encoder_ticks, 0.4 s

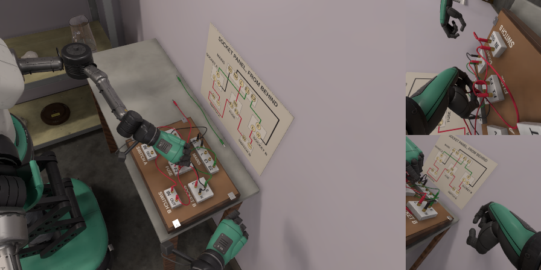R joints 143 98 -127 87 144 -39 -65, 568 -502 116, 52 24 -82, 74 34 58, 5, tips 18 32 106, 18 61 107, 7 44 74, -10 40 66, -22 39 60. L joints 99 -1 -87 84 36 -55 14, 568 -235 82, 65 5 -76, -24 96 -15, 0, tips 17 -36 106, 19 -54 108, 7 -45 63, -10 -43 56, -22 -41 51. Torso joints 152. Base. Camera 312 -644 900, 35 46 -82, 87 -48 10
3673,3168,603,3037,3688,1606,1313,5,18,32,106,18,61,107,7,44,74,-10,40,66,-22,39,60,3178,2032,1053,3005,2457,1421,2205,0,17,-36,106,19,-54,108,7,-45,63,-10,-43,56,-22,-41,51,152,0,0,2048

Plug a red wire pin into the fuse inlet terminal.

3673,3167,602,3036,3689,1606,1313,5,18,32,107,18,62,108,7,44,74,-10,40,67,-21,39,60,3171,2033,1048,3006,2448,1425,2210,0,19,-48,100,22,-43,100,7,-46,63,-10,-43,55,-21,-41,51,152,0,0,2048
